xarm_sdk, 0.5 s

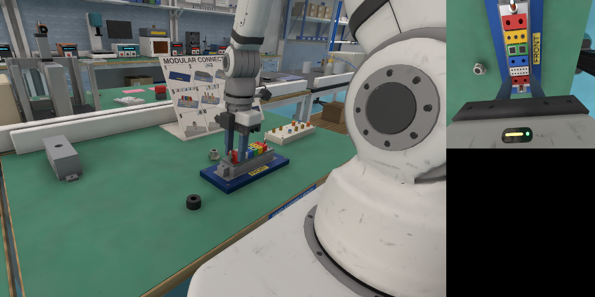R 430 -133 67, 0 0 -100, -100 -1 0, 35. Base. Camera 26 275 346, 67 -61 -42, -66 -75 4
arm.set_servo_cartesian([430.2, -133.0, 66.8, -179.7, 0.3, -89.4])
arm.set_gripper_position(273)
base.move(0.0, 0.0, 0.0)

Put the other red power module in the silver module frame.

arm.set_servo_cartesian([430.3, -133.0, 65.4, -179.7, 0.3, -89.4])
arm.set_gripper_position(389)
base.move(-0.1, 0.0, 0.0)
